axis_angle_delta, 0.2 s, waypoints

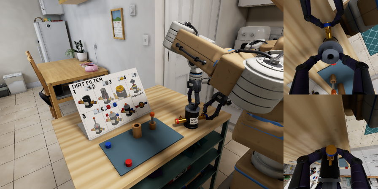R 348 -58 865, 23 53 -82, -92 40 0, 22, tips 0 -19 145, 0 20 146. L 384 25 947, 0 0 -100, -86 50 0, 39, tips 0 28 146, 0 -28 146. Base. Camera -60 650 1362, 75 -51 -43, -58 -81 -4

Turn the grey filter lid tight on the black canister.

right position: 0.0 0.0 0.1; gripper: 0.7; thumb: 0.0 2.9 -1.6; index: 0.0 -4.3 -2.5
left position: 0.0 0.0 -0.1; rotation: 0.00 0.01 -1.00 12.0; gripper: 2.3; thumb: 0.0 -3.1 -1.3; index: 0.0 4.4 -2.3
base: 0.0 0.0 0.0
